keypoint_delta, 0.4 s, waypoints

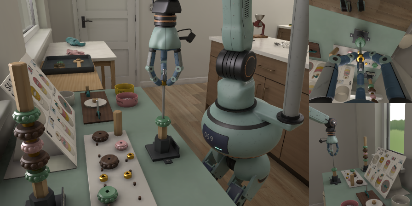R 30 217 725, 1 100 -1, 0 -1 -100, 17, tips 0 -16 146, 14 8 146, -14 9 146. Camera 460, 0 37 93, 100 -1 0

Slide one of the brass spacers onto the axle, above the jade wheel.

R501542500498501485498501514t500508497i490494495m509494495
